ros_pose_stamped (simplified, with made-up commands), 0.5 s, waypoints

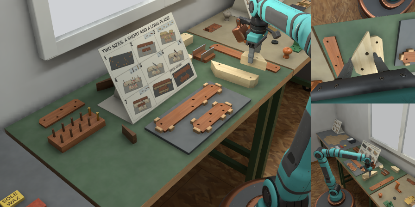R 219 -447 956, 0 0 -100, 40 92 0, 55. Base. Camera 340 978 1730, 17 -79 -60, -98 -20 -1
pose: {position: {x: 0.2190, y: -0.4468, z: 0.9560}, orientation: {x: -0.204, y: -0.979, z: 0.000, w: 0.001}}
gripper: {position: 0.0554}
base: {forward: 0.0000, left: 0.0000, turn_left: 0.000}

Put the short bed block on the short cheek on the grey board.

pose: {position: {x: 0.2803, y: -0.3115, z: 0.9799}, orientation: {x: 0.084, y: -0.996, z: -0.003, w: -0.002}}
gripper: {position: 0.0454}
base: {forward: -0.0001, left: 0.0000, turn_left: 0.000}
